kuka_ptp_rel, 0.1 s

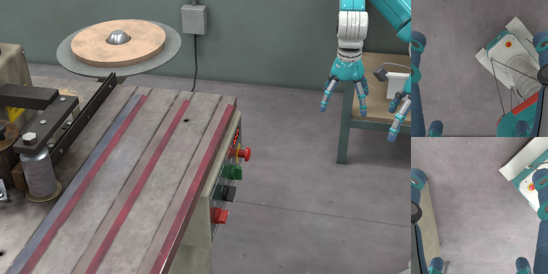R joints 34 118 -10 142 118 -77 -39, 294 -353 797, 0 0 -100, 0 100 0, 126, tips 0 -73 123, 72 0 123, 0 72 123, -72 0 123. L joints 133 33 -77 80 -57 98 -11, 419 -7 962, 0 0 -100, 0 -100 0, 126, tips 0 73 123, 73 0 123, 0 -73 123, -73 0 123. Torso joints 199. Camera 1239 634 1641, -38 -72 -58, -87 50 -5

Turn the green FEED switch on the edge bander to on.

R: PTP_REL {A1 8.15, A2 -7.09, A3 -6.44, A4 0.11, A5 -4.23, A6 -5.69, A7 4.15}
R: GRIP(112.7)
R: SET_thumb({thumb_x 0.0, thumb_y 6.0, thumb_z 0.0})
R: SET_index({index_x -6.0, index_y 0.0, index_z 0.0})
R: SET_middle({middle_x 0.0, middle_y -6.0, middle_z 0.0})
R: SET_ring({ring_x 6.0, ring_y 0.0, ring_z 0.0})
L: PTP_REL {A1 -0.36, A2 -0.07, A3 -0.14, A4 0.11, A5 -0.14, A6 -0.26, A7 -0.06}
SET_torso({t1 2.2})
